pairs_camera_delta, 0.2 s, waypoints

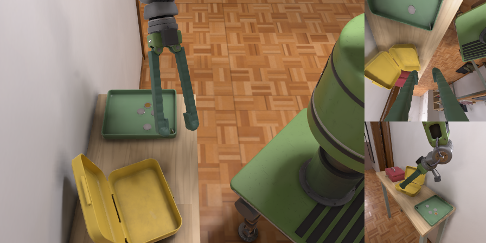R -12 8 811, 14 97 18, 92 -20 34, 50. Camera 1630, 0 -60 -80

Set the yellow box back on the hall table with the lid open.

done
